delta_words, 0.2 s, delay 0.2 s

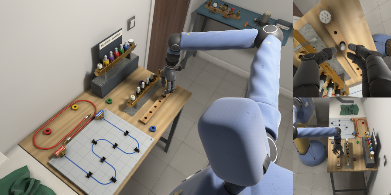R 219 1011 988, 1 100 0, 37 0 -93, 33, tips 0 -28 176, 15 27 178, -15 27 178. Camera 1118, 7 75 66, 100 -9 0

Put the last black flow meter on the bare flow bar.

R down 15 tipaway 0 open 1t500500500i500500500m500500500
